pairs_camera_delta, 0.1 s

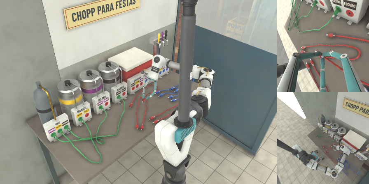R 46 39 1723, -36 93 12, 49 7 87, 9, tips 0 -13 197, 6 2 198, -13 6 198. Base. Camera 1973, 1 -79 -61

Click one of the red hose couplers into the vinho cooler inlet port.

position x=+9 y=-16 z=+21 rotation rx=-0.6 ry=+13.9 rz=+11.4 grip=-9 thumb thumb_x=+0 thumb_y=+3 thumb_z=-1 index index_x=-14 index_y=+0 index_z=-4 middle middle_x=+13 middle_y=-6 middle_z=-5 | base forward=+0 left=+0 turn_left=+0.0
